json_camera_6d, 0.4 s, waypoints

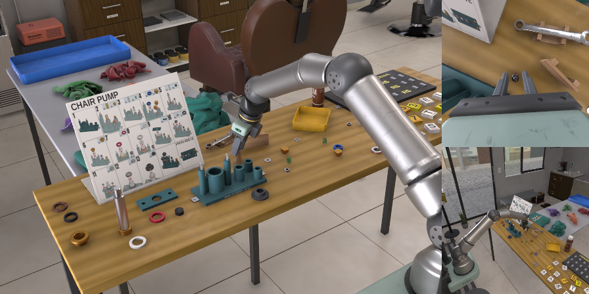R 52 4 1591, -24 74 63, 49 -47 73, 30. Base. Camera 861, -6 -86 -51
{"arm": {"position": [0.052, 0.004, 1.591], "rotation": [-0.838, -0.486, 0.250, 0.491, -0.469, 0.734], "gripper": 0.030}, "base": [0.000, 0.000, 0.000]}

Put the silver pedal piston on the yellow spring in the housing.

{"arm": {"position": [0.052, 0.008, 1.593], "rotation": [-0.837, -0.486, 0.250, 0.491, -0.469, 0.734], "gripper": 0.030}, "base": [0.000, 0.000, 0.000]}
